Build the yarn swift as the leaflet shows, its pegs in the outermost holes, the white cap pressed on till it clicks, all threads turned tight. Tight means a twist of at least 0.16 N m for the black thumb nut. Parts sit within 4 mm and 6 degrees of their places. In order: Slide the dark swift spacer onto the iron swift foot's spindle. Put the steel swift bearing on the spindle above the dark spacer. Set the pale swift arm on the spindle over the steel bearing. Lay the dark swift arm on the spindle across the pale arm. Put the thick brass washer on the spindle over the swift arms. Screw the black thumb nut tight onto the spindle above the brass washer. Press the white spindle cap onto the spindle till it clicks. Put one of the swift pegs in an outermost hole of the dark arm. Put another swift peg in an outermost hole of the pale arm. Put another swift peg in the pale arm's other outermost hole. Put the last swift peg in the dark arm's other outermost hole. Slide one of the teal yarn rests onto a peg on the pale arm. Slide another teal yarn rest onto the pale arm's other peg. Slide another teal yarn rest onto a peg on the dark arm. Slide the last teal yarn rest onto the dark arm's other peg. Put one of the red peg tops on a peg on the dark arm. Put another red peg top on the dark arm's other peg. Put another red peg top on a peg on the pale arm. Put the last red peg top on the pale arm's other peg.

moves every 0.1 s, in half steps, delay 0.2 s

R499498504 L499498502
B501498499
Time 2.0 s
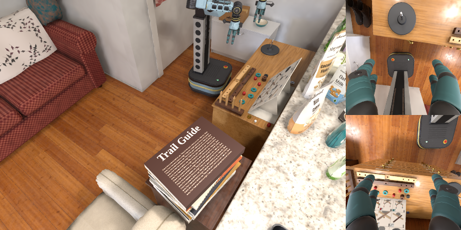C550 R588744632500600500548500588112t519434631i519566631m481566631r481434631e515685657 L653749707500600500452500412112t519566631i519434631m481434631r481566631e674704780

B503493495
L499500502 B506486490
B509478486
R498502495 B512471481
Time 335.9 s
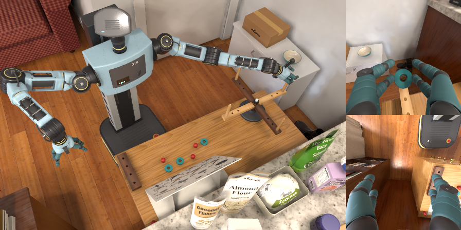C557 R393791385500600500583500556112t519434631i519566631m481566631r481434631e339732440 L675797510580556522526500404034t519525631i519475631m481474631r481526631e561780527

L496510502r500486496
L496510502
L498510502
L498514500m500514497
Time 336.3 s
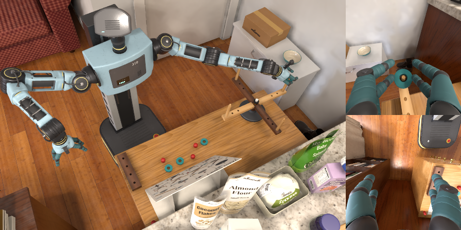C557 R393791385500600500583500556112t519434631i519566631m481566631r481434631e339732440 L674800510580556522526500404034t519525631i519475631m481474631r481526631e560781527

L498520500
L498530500
L498548502
L498562502
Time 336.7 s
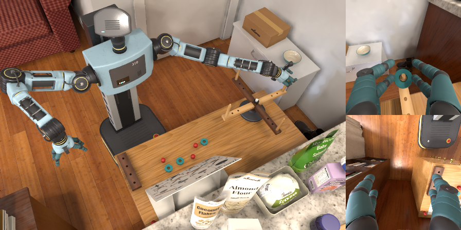C557 R392791385500600500583500556112t519434631i519566631m481566631r481434631e339732440 L674804510580556522526500404034t519525631i519475631m481474631r481526631e560782527

L498572502r500486496
L496574500m500515496
L496566500
L496554500
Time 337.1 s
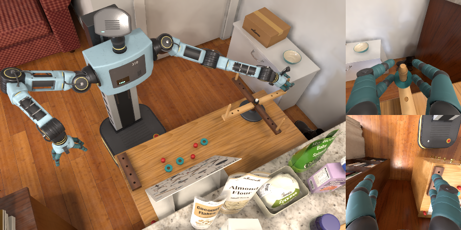C557 R393791385500600500583500556112t519434631i519566631m481566631r481434631e339732440 L675816510580556522527500404034t519525631i519475631m481474631r481526631e559785525

L498538500
L498522502
L498510500
hold
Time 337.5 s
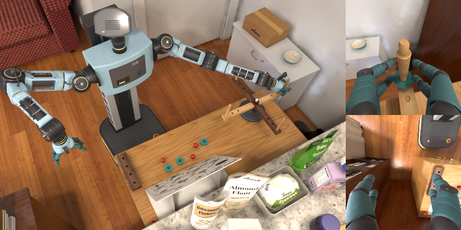C557 R393791385500600500583500556112t519434631i519566631m481566631r481434631e339732440 L675824510580556522527500404034t519525631i519475631m481474631r481526631e558786523

Lm500516495
hold
hold
Lr500485496
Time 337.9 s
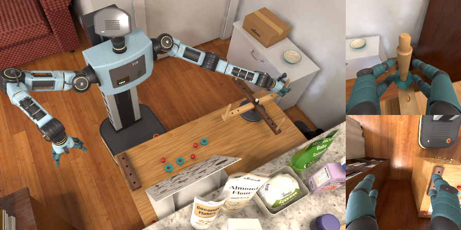C557 R392791385500600500583500556112t519434631i519566631m481566631r481434631e339732440 L675825510580556522526500404034t519525631i519475631m481474631r481526631e558786523

Lt500510500i500491500m500506497r500495498
Lm500504497r500497498
Li500492500m500502498r500498498
Lm500501499r500499499
Lm500500499r500500499
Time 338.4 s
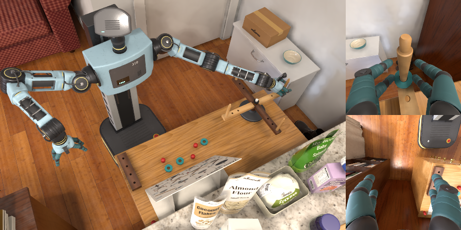C557 R393791385500600500583500556112t519434631i519566631m481566631r481434631e339732440 L675825510580556522526500404049t519533631i519468631m481474630r481527630e558786523

Lm500499500r500501500
Lm500497500r500502500
Lm500496501r500503500
Lm500495501r500505501
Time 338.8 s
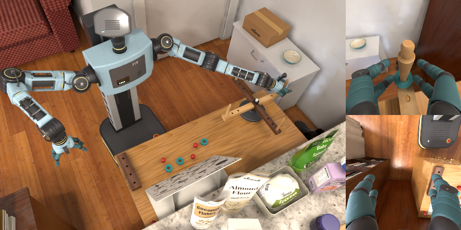C557 R393791385500600500583500556112t519434631i519566631m481566631r481434631e339732440 L675825510580556522526500404053t519535631i519466631m481472630r481528630e558786523

Lm500495501r500505501
Lr500504501
hold
hold
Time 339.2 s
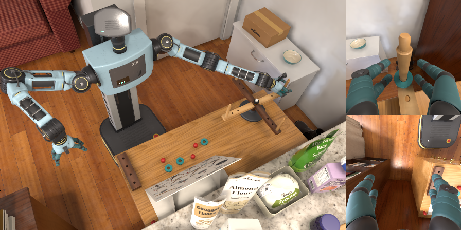C557 R393791385500600500583500556112t519434631i519566631m481566631r481434631e339732440 L675825510580556522526500404053t519535631i519466631m481467631r481533631e558786523

hold
hold
hold
L494474501t500499500i500502500m500502500r500498500
L490448499t500495499i500507499m500507499r500493499
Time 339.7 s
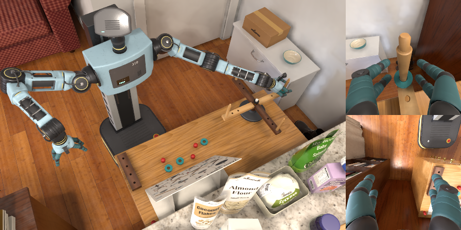C557 R393791385500600500583500556112t519434631i519566631m481566631r481434631e339732440 L675825510580556522526500404053t519535631i519466631m481466631r481534631e558786523

L482418500t500499500i500501500m500501500r500499500e501502544
L474400499t500495500i500507499m500507500r500493499e501496548
L461390494t500501501i500498501m500498501r500502501e501494550
L449388490500502500500i500498500r500502500
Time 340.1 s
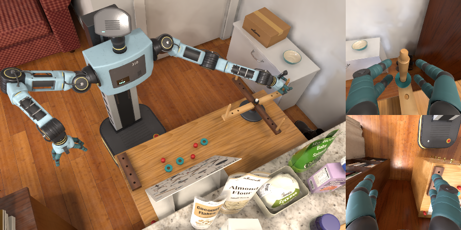C557 R393791385500600500583500556112t519434631i519566631m481566631r481434631e339732440 L673815510580556522527500404047t519532631i519469631m481469630r481531631e558786530

L438390485500512500500t500502500
L429394480500524500500r500502500
L422402470500534500500
L417410459500538502500
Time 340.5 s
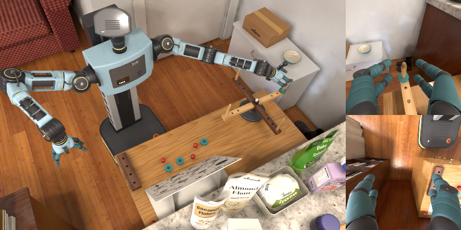C557 R393791385500600500583500556112t519434631i519566631m481566631r481434631e339732440 L663795507581555518522500402048t519533631i519468631m481468631r481532631e558786541

L416420447500538502500e493484545
L415430437500538502500e495486531
L414442429500538502500e496492519
L413454423500538502500e498498504
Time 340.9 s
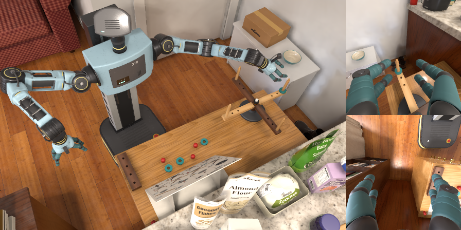C557 R392791385500600500583500556112t519434631i519566631m481566631r481434631e339732440 L648780499583555500499500400049t519533631i519468631m481468631r481532631e556784550

L412466417498538502500e500502498
L414476411498538500500
L415486407498540500500
L417496406500540500500
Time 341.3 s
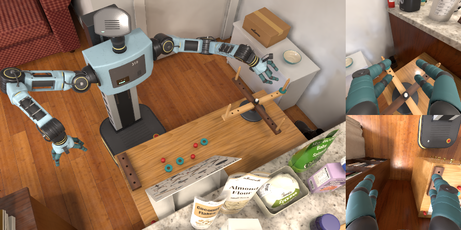C557 R392791385500600500583500556112t519434631i519566631m481566631r481434631e339732440 L632772485581556481476500403049t519533631i519468631m481468631r481532631e556784550

L415506407500540502500
L415516407498540502500e500516480
L416526411498540502500e496520484
L416534413498540500500e494524485
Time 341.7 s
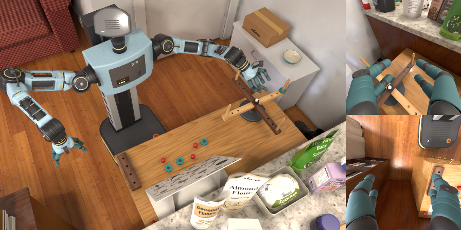C557 R392791385500600500583500556112t519434631i519566631m481566631r481434631e339732440 L617772467574556462454501411049t519533631i519468631m481468631r481532631e556786547

L415544419498540500500e490528485
L413552423498540500500e487530489
L412560431498538502500
L413566439500538502500
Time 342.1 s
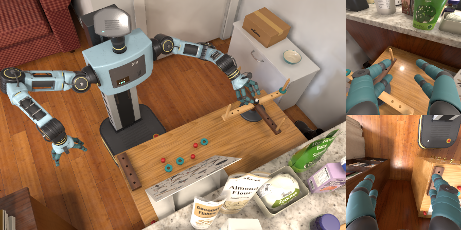C557 R392791385500600500583500556112t519434631i519566631m481566631r481434631e339732440 L601779452563556446434501425049t519533631i519468631m481468631r481532631e555791544

L412572447500540502500
L413578455498540500500
L412584465498540500500e473528527
L413590473498540502500e471524531
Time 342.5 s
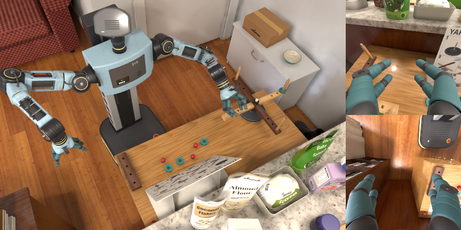C557 R392791385500600500583500556112t519434631i519566631m481566631r481434631e339732440 L585791441548556433418501442049t519533631i519468631m481468631r481532631e551797545

L415594481500540502500e472518535
L420598487500538502500e474514537
L425600494500538500500
L430602500498538500500
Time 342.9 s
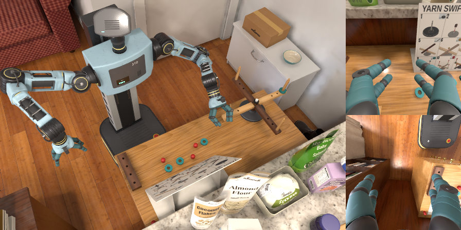C557 R392791385500600500583500556112t519434631i519566631m481566631r481434631e339732440 L569807436530556423407500464049t519533631i519468631m481468631r481532631e546801551

L442598502498534500500
L456592501500526502500
L472576499500516502500
L484560498
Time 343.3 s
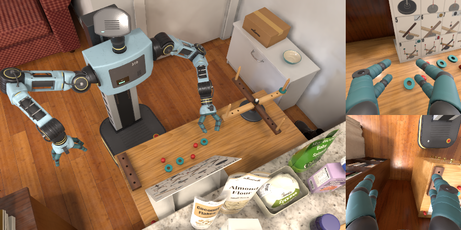C557 R392791385500600500583500556112t519434631i519566631m481566631r481434631e339732440 L556825435513556418401500485049t519533631i519468631m481468631r481532631e542802556

L494534499500504500500
hold
L498502500
hold
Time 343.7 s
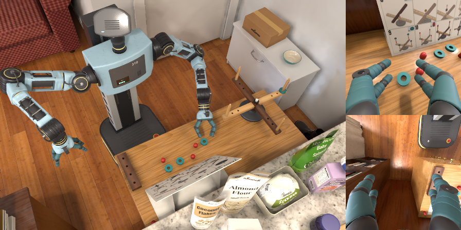C557 R392791385500600500583500556112t519434631i519566631m481566631r481434631e339732440 L554835435508556417400500491049t519533631i519468631m481468631r481532631e541804556

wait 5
L502500502
hold
hold
hold
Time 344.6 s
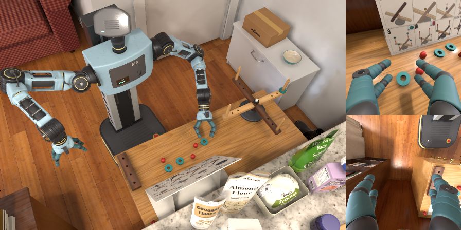C557 R392791385500600500583500556112t519434631i519566631m481566631r481434631e339732440 L554835435507556417400500491049t519533631i519468631m481468631r481532631e541804556

L501516494
L502534486
L502544486
L501542490
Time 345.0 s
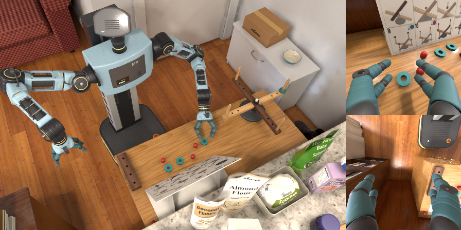C557 R392791385500600500583500556112t519434631i519566631m481566631r481434631e339732440 L554838433507556417400500491049t519533631i519468631m481468631r481532631e540806555

L499536494
L498532498
L500520500
L500510502
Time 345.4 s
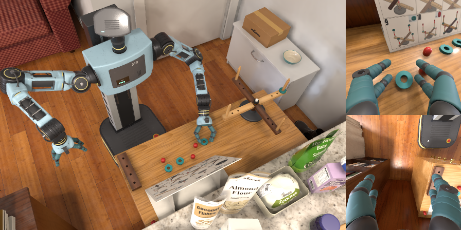C557 R392791385500600500583500556112t519434631i519566631m481566631r481434631e339732440 L554845431507556417400500491049t519533631i519468631m481468631r481532631e538809552

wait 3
Lm500499500
hold
hold
Lt500495500i500505500m500505500r500495500
hold
Lt500495500i500505500m500505500r500495500
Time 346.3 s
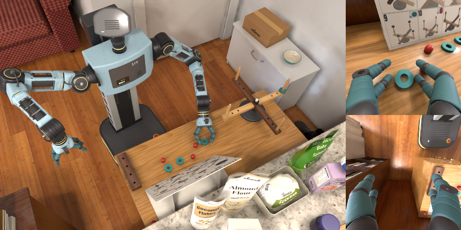C557 R392791385500600500583500556112t519434631i519566631m481566631r481434631e339732440 L554846431508556417400500491049t519532631i519468631m481468631r481532631e538809552

Lt500499500i500501500m500502500r500499500
Lt500496499i500506499m500507499r500493499
Lt500492498i500512497m500514497r500487497
Lt500488497i500518495m500519495r500482495
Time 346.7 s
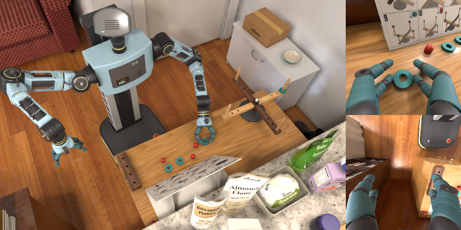C557 R392791385500600500583500556112t519434631i519566631m481566631r481434631e339732440 L554846431508556417400500491039t519527631i519472631m481471631r481528631e538809552

Lt500492498i500513496r500484495
L500492502t500505502i500492502m500502500r500501500
L500478502r500501501
L500460502t500507502m500503500
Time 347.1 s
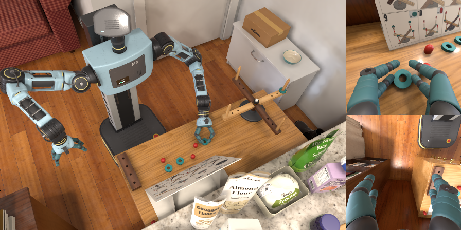C557 R392791385500600500583500556112t519434631i519566631m481566631r481434631e339732440 L554846431508556418400500491013t519517628i519488627m481473631r481525631e538809552

L500448502
L504430500i500498501m500504500r500498500e520478502
L508412499r500497499e528472501
L516396502m500504499r500496499e536462500
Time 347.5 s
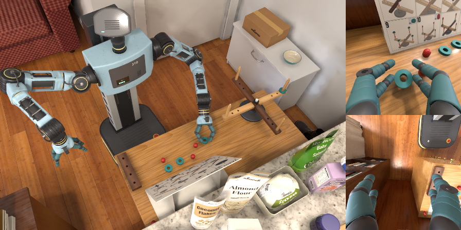C557 R392791385500600500583500556112t519434631i519566631m481566631r481434631e339732440 L554839432508556418400500491034t519525631i519475630m481473631r481528632e540807553

L525386503500502498500e542454497
L537382506500512498500r500496499e548438499
L547382511500526500500m500504499r500495499e550428499
L557386520500536500500e542432499
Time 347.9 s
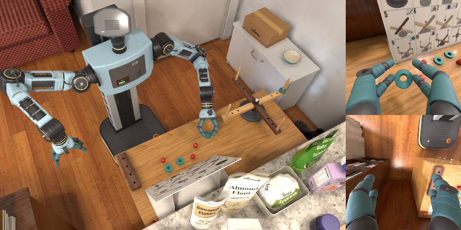C557 R392791385500600500583500556112t519434631i519566631m481566631r481434631e339732440 L558821432507556418400500491034t519525631i519474631m481474631r481528632e547798553

L566390529498540500500r500495499
L569398541498542500500r500494499
L570408555498544500500m500505499
L566426573498544500500r500494499
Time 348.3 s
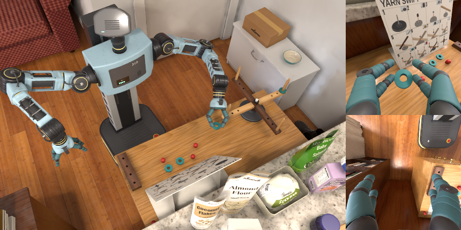C557 R392791385500600500583500556112t519434631i519566631m481566631r481434631e339732440 L568801435490557418401501512034t519525631i519475631m481474631r481527631e554788551

L560444588498542500500r500494499
L551466597498540502500m500506499
L541486596500536500500r500493499
L533506581500532500500
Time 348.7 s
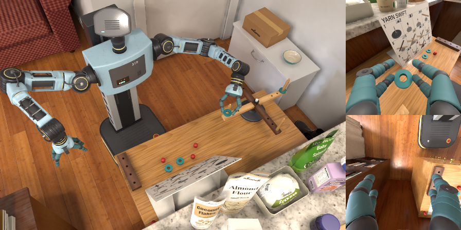C557 R392791385500600500583500556112t519434631i519566631m481566631r481434631e339732440 L579788448469556423407501538034t519525631i519475631m481473631r481527631e556784550

L525520562502526500500r500493498
L516522538502518500500m500507498
L508516519
hold
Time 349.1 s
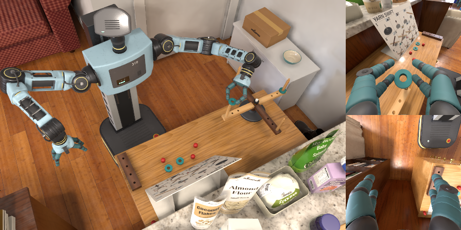C557 R392791385500600500583500556112t519434631i519566631m481566631r481434631e339732440 L585789462455555430416501555034t519525631i519475631m481473631r481526631e557782550

hold
Lm500508498r500492498
hold
hold
hold
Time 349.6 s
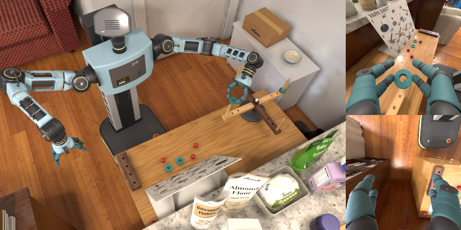C557 R392791385500600500583500556112t519434631i519566631m481566631r481434631e339732440 L586790463453556432418500557034t519525631i519475631m481474631r481526631e557783549

hold
Lm500509498r500492499
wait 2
L492514499r500491498
L484526498
L484528498m500510498
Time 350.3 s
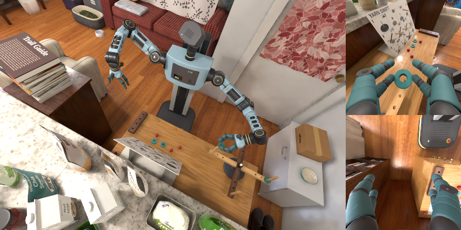C557 R425723459500600500594500465112t519434631i519566631m481566631r481434631e439664535 L601722347417556498498500600034t519525631i519475631m481474631r481526631e654714421

L495522509
L497516505
L501516503r500490498
L499512502
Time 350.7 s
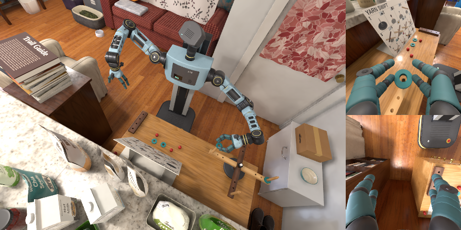C557 R425723459500600500594500465112t519434631i519566631m481566631r481434631e439664535 L600727349417556498498500600034t519525631i519475631m481474631r481526631e655716423

L501512503m500510498
L501512503
L501512503m500511498
L500512500
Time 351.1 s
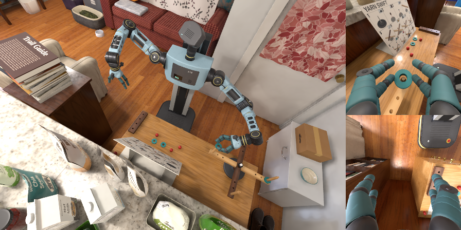C557 R425723459500600500594500465112t519434631i519566631m481566631r481434631e439664535 L600729349417556498498500600034t519525631i519475631m481474631r481526631e655717424

L499512502r500489497
L501512503
L501514503
L501520503
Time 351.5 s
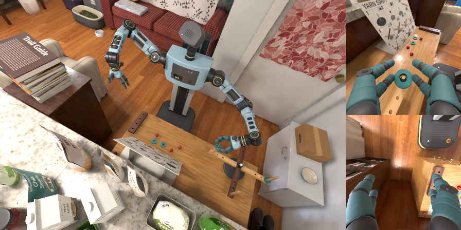C557 R425723459500600500594500465112t519434631i519566631m481566631r481434631e439664535 L599732349417556498498500600034t519525631i519475631m481474631r481526631e655718424

L501530503
L501548503m500512497
L500562500r500489497
L499574502
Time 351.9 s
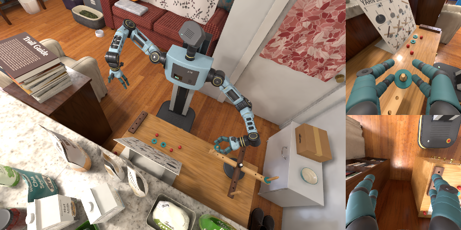C557 R425723459500600500594500465112t519434631i519566631m481566631r481434631e439664535 L600736349417556498498500600034t519525631i519475631m481474631r481526631e654720425

L501574503
L501568503
L501556503
L499538502m500513497
